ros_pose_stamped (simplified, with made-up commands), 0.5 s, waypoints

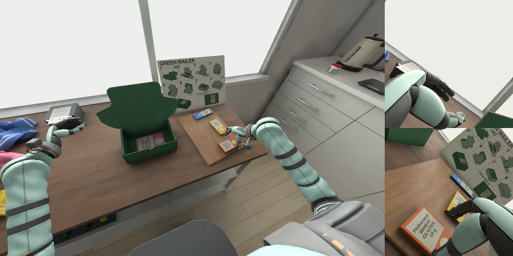R 425 -381 813, 0 0 -100, 99 14 0, 81, tips 13 -8 104, 17 86 105, 3 87 105. L 629 222 930, 55 -82 -14, -83 -56 0, 30, tips 13 -18 104, 17 -61 105, 3 -61 105. Base. Head -22 39. Camera 166 -33 1314, 59 -29 -75, -36 -93 7
right_pose: {position: {x: 0.4245, y: -0.3808, z: 0.8131}, orientation: {x: -0.658, y: -0.753, z: -0.002, w: 0.002}}
right_gripper: {position: 0.0806}
right_thumb: {thumb_x: 0.0128, thumb_y: -0.0078, thumb_z: 0.1041}
right_index: {index_x: 0.0174, index_y: 0.0863, index_z: 0.1052}
right_middle: {middle_x: 0.0034, middle_y: 0.0869, middle_z: 0.1052}
left_pose: {position: {x: 0.6290, y: 0.2221, z: 0.9300}, orientation: {x: 0.665, y: -0.357, z: 0.579, w: 0.308}}
left_gripper: {position: 0.0304}
left_thumb: {thumb_x: 0.0129, thumb_y: -0.0177, thumb_z: 0.1041}
left_index: {index_x: 0.0173, index_y: -0.0606, index_z: 0.1053}
left_middle: {middle_x: 0.0035, middle_y: -0.0608, middle_z: 0.1048}
base: {forward: 0.0000, left: 0.0000, turn_left: 0.000}
head: {pan: -0.380, tilt: 0.680}

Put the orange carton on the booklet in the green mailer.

right_pose: {position: {x: 0.4250, y: -0.3802, z: 0.8111}, orientation: {x: -0.657, y: -0.754, z: 0.001, w: 0.000}}
right_thumb: {thumb_x: 0.0127, thumb_y: -0.0079, thumb_z: 0.1043}
right_index: {index_x: 0.0174, index_y: 0.0863, index_z: 0.1053}
right_middle: {middle_x: 0.0034, middle_y: 0.0863, middle_z: 0.1059}
left_pose: {position: {x: 0.6290, y: 0.2221, z: 0.9301}, orientation: {x: 0.665, y: -0.357, z: 0.579, w: 0.308}}
left_gripper: {position: 0.0303}
left_thumb: {thumb_x: 0.0130, thumb_y: -0.0175, thumb_z: 0.1041}
left_index: {index_x: 0.0173, index_y: -0.0606, index_z: 0.1048}
left_middle: {middle_x: 0.0035, middle_y: -0.0615, middle_z: 0.1048}
base: {forward: 0.0001, left: -0.0001, turn_left: 0.000}
